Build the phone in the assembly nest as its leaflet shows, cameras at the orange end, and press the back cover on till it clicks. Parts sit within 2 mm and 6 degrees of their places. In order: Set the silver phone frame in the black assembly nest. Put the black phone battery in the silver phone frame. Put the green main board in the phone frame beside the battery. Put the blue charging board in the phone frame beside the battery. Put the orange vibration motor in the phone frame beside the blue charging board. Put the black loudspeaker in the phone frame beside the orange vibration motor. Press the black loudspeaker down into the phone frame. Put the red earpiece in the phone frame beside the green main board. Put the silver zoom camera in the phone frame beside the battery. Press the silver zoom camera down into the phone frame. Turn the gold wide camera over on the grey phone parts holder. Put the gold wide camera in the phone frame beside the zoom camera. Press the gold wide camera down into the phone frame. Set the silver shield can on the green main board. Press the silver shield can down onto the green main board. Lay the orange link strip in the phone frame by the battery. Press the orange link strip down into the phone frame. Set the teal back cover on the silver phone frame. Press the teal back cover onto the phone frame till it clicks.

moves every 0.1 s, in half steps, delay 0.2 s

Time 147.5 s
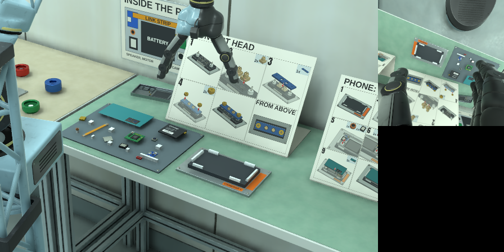C530 R512671615500600500403500524152t500408676i530590678m500590678r470590678e450531547

hold
R497502505500502500500t500503500i500497500m500497500r500497500
R496504513500508500500t500507500i500493500m500493500r500493500
R492508530500516500500t500510500i500490500m500490500r500490500
R487510545500522500500t500510499i500490499m500490499r500490499
R483516563500528500500t500509499i500490499m500490499r500490499
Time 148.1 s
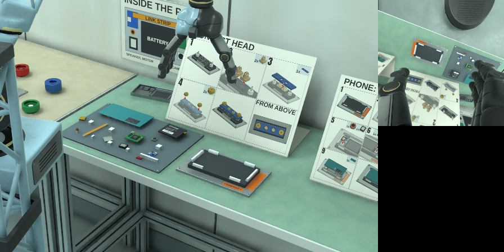C530 R511672617500600500404500528149t500413677i530585679m500585679r470585679e450532548

R479522576500532500500t500508500i500490500m500490500r500490500
R476526593502534501500t500507500i500489500m500489500r500489500
R473528602502536501500t500507500i500489500m500489500r500489500
R471530606502536501500t500507500i500488500m500488500r500488500
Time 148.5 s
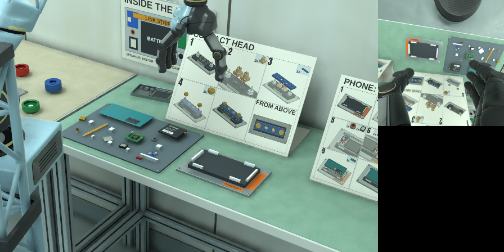C530 R507676631499600499412500547125t500423676i530572678m500572678r470572678e453535556

R471534608500536500500t500507499i500489500m500489500r500489500
R471536608501536498500t500508499i500495500m500495500r500495500
R469536607503536499500t500509500i500495500m500495500r500495500
R470536605503534499500t500510500i500496500m500496500r500496500
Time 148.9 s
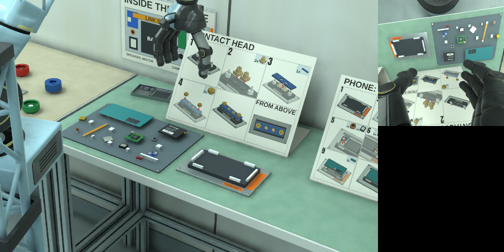C530 R502683653499600500427499569104t500431676i530558678m500558678r470558678e455542572

R472538604503534499500t500500501i500499500m500499500r500499500
R471542606503536499500t500508500i500494500m500494500r500494500
R472544604502536501500t500500499i500499500m500499500r500499500
R473546602503536499500t500504499
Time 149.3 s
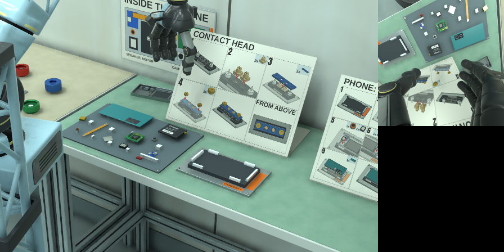C530 R496691675499600500448499585094t500438676i530555678m500555678r470555678e455551589

R474548601503536499500t500504500i500499500m500499500r500499500
R470552599503534499500t500515500i500493500m500493500r500493500
R473556598503534499500t500501500i500501500m500501500r500501500
R474562596503536499500t500499500
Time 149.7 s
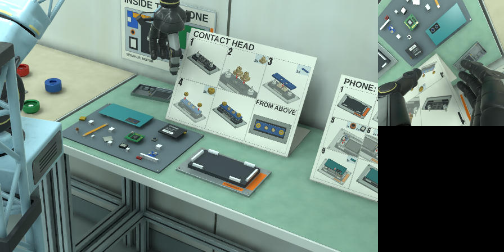C530 R491699694499600501469499595089t500441676i530553678m500553678r470553678e452564606

R476566593503536499500
R477574584503536499500t500498500
R480580579503536499500
R484582566503536499500
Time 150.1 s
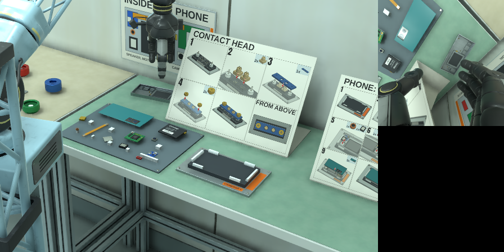C530 R484714717500600501498499600086t500444676i530554678m500554678r470554678e448582622

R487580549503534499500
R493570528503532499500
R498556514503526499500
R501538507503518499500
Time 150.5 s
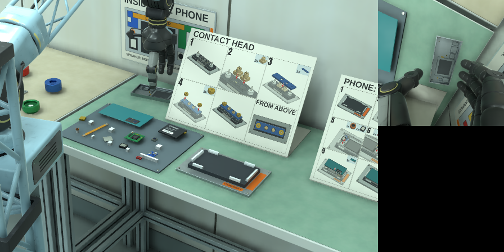C530 R481730729500600501523499597086t500444676i530554678m500554678r470554678e444602634

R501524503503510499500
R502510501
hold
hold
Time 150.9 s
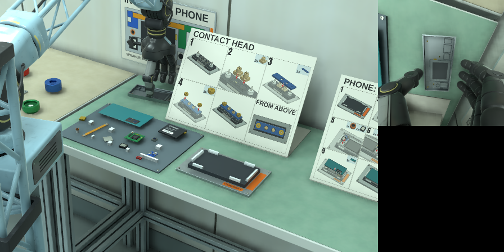C530 R480738730501600502535498594086t500444676i530554678m500554678r470554678e443609637

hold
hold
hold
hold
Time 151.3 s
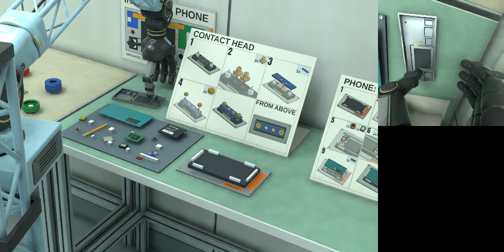C530 R481738730501600502535498594086t500444676i530554678m500554678r470554678e443609637

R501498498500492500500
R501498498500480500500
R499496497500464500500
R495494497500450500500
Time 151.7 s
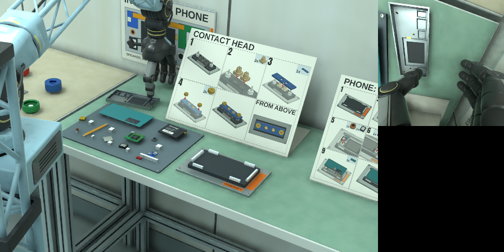C530 R481738730501600502531498595086t500444676i530554678m500554678r470554678e443609637

R493492497500438500500
R490494493500432500500
R491496491500430500500
R488496492500428500500
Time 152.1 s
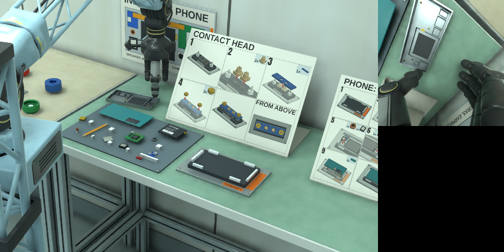C530 R479736730500600502493498600086t500444676i530554678m500554678r470554678e446607635

R486498491500428500500
R486500491500428500500
R486498491500428500500
R486498491500428500500
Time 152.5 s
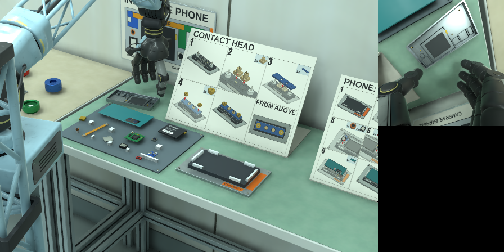C530 R477736728499600502449498586086t500444676i530554678m500554678r470554678e450605632

R486498491500428500500
R488500492498430499500
R486500491498430499500
R485500490500428500500
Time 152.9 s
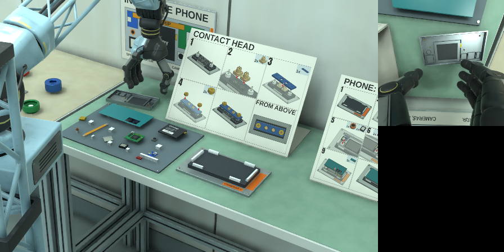C530 R474736726498600501410498543086t500444676i530554678m500554678r470554678e454604630

R486500491500428500500
R488500492500428500500
R486502493500428500500
R486502491500428500500
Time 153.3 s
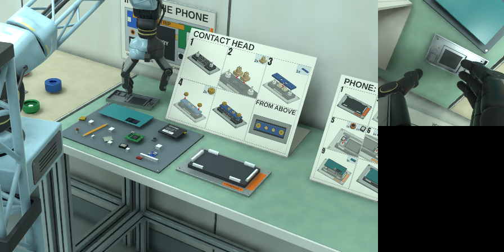C530 R471736724498600500400498492086t500444676i530554678m500554678r470554678e458604628

R487502489500430500500
R486504491500430500500
R490504493500428500500
R492506494500430500500
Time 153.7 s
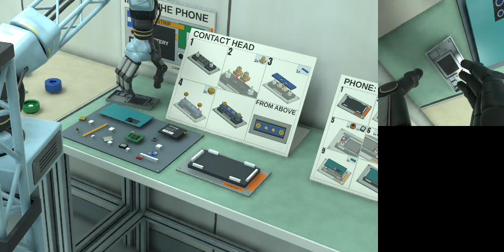C530 R469736723498600499415498448086t500444676i530554678m500554678r470554678e461604626

R493506497498440499500
R496506498498454499500
R498504499500470500500
R501502498500484500500
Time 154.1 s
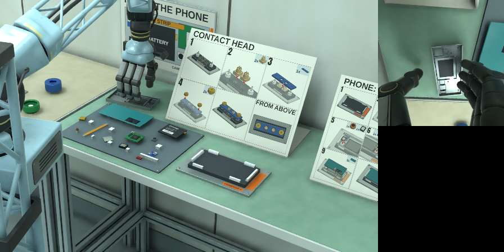C530 R466737722499600498453498412086t500444676i530554678m500554678r470554678e464606625

hold
hold
hold
hold
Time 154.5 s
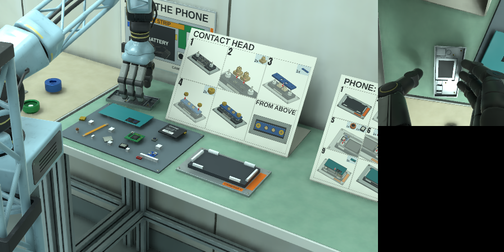C530 R467738722500600498463498407086t500444676i530554678m500554678r470554678e465607625

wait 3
R495496496
R491494491
R483494485
R476498480
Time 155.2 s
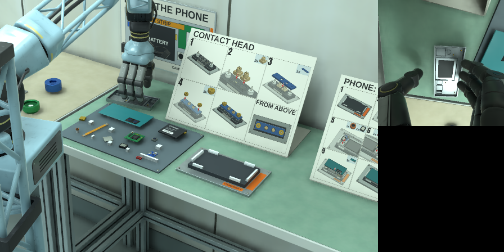C530 R466738721499600498463498407086t500444676i530554678m500554678r470554678e465607625

R481502484
R489504490
hold
hold
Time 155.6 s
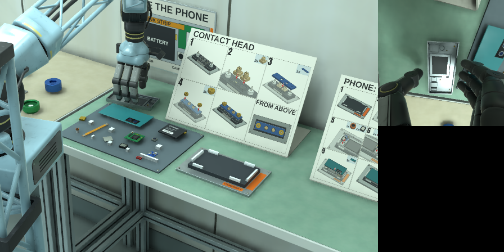C530 R462737718500600498463498407086t500444676i530554678m500554678r470554678e465603624

hold
hold
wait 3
R501510498
R501518498
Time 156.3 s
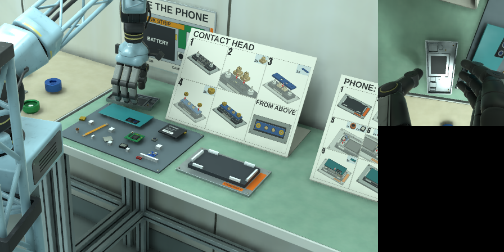C530 R462738718499600498463498407086t500444676i530554678m500554678r470554678e465603624

R500522500500498500500
R500518500
R501514498
R501510498
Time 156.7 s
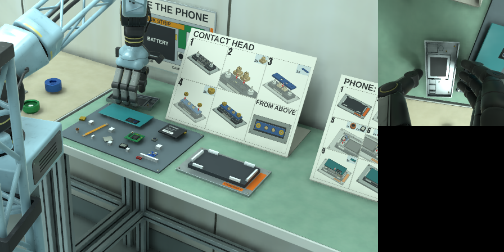C530 R462741718499600498463498407086t500444676i530554678m500554678r470554678e465604624

hold
R498504499
hold
Rt500504500i500496500m500496500r500497500
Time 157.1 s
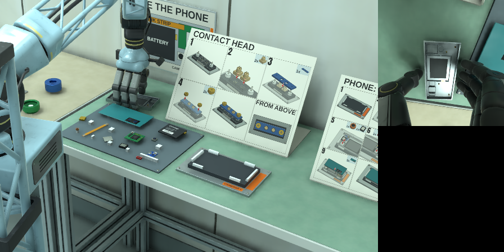C530 R462743717499600498463498407086t500444676i530554678m500554678r470553678e465606625

Rt500505500i500495500m500495500r500495500
Ri500495500m500495500r500495500
Rt500505500i500495500m500495500r500495500
Rt500505500i500495500m500495500r500496500
Rt500505500
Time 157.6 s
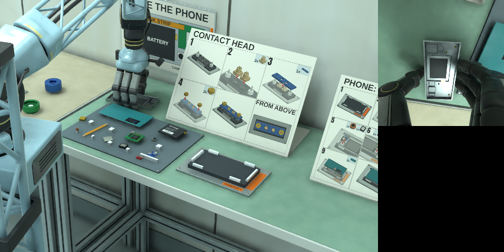C530 R462743717499600498463498407080t500447676i530550678m500550678r470549678e465606625

Rt500502500i500499500m500499500r500499500
Rt500505500i500499500m500499500r500498500
Rt500508499i500498500m500498500r500496500
hold
Rt500508499i500496500m500496500r500495500
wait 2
R500494500
R501486498
R500472496
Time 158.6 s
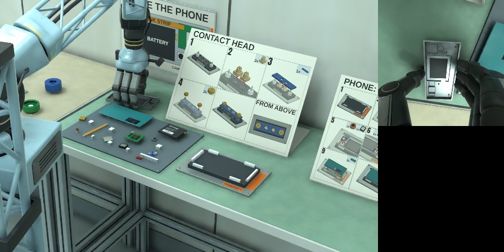C530 R462743717499600498463498407074t500450676i530547678m500547678r470546678e465606625

R499460488500502500500
R498456468500510500500
R497458441500520500500
R499464415500534500500
